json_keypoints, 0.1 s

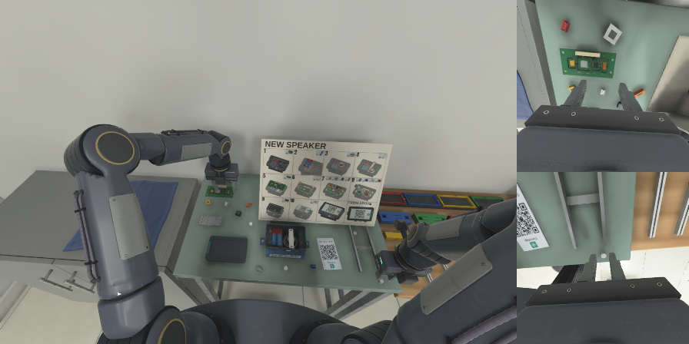R 268 -352 41, 0 0 -100, 0 -100 0, 23. L 544 166 57, -1 -1 -100, 0 -100 1, 59. Base. Camera 52 5 695, 68 4 -73, 7 -100 0
{"right": {"points": [268.2, -352.2, 161.2, 268.2, -330.7, 41.2, 268.2, -373.6, 41.2]}, "left": {"points": [544.6, 166.3, 177.2, 544.0, 125.8, 57.5, 543.9, 205.2, 57.0]}, "base": [0.0, 0.0, 0.000]}

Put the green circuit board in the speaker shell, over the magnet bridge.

{"right": {"points": [268.1, -352.4, 161.1, 268.0, -331.0, 41.1, 268.0, -373.8, 41.1]}, "left": {"points": [577.4, 186.6, 168.5, 577.4, 146.6, 48.6, 577.3, 226.0, 48.5]}, "base": [0.0, 0.1, 0.000]}
